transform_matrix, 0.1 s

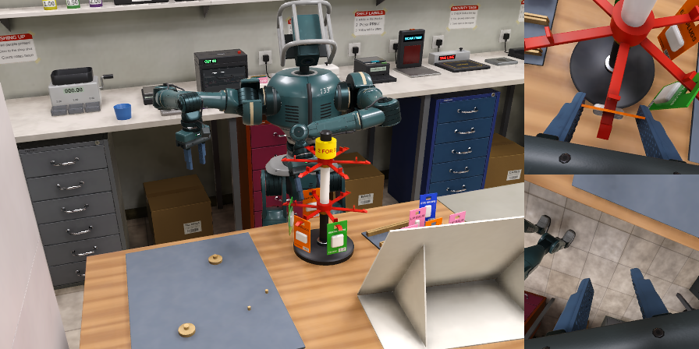R 379 -422 248, -1 1 -100, 70 -72 -1, 46. L 468 -49 146, 52 12 -85, 21 -98 0, 62. Base. Camera 1918 -321 907, -90 7 -42, 9 100 -3
right matrix: 0.716 0.699 -0.008 0.379 0.699 -0.715 0.006 -0.422 -0.001 -0.010 -1.000 0.248; gripper: 0.046
left matrix: 0.827 0.215 0.520 0.468 0.181 -0.977 0.116 -0.049 0.533 -0.002 -0.846 0.146; gripper: 0.062
base: 0.000 0.000 0.000

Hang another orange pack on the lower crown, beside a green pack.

right matrix: 0.715 0.699 -0.008 0.379 0.699 -0.715 0.007 -0.423 -0.001 -0.011 -1.000 0.248
left matrix: 0.802 0.315 0.508 0.470 0.265 -0.949 0.169 -0.060 0.536 -0.001 -0.844 0.146; gripper: 0.061
